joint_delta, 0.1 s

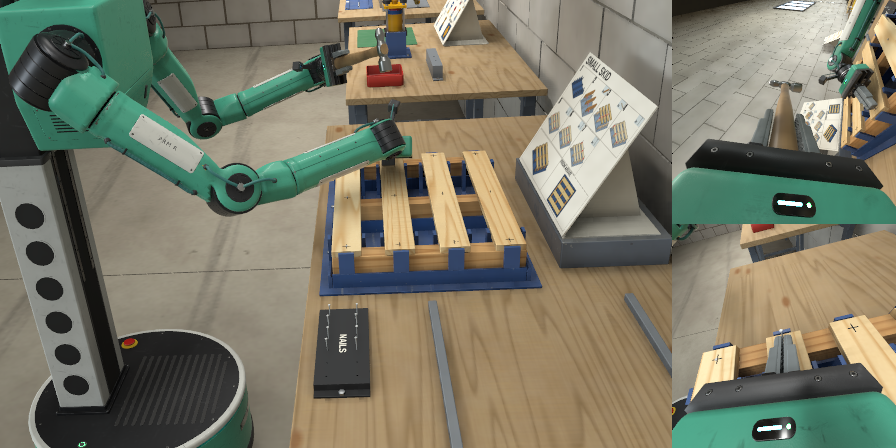R joints 47 -2 -39 56 -103 61 -63, 706 155 98, 8 86 -50, 100 -9 1, 2. L joints 14 31 13 88 132 -73 14, 602 374 284, 40 -86 32, 14 -29 -95, 32. Torso joints 644. Base. Camera 647 -1528 749, -5 89 -45, 100 2 -6

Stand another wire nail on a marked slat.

R500499500497500500498514 L500492503496507498493468 T502 B500500500
